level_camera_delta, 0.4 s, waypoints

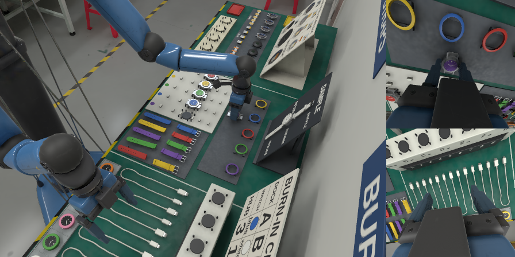R -161 667 267, 33 92 -19, -50 0 -87, 94. L 186 837 762, 0 100 0, -37 0 -93, 44. Camera 858, 2 78 63, 100 -2 0

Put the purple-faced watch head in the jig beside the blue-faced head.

R500500500 L500501500500500500460
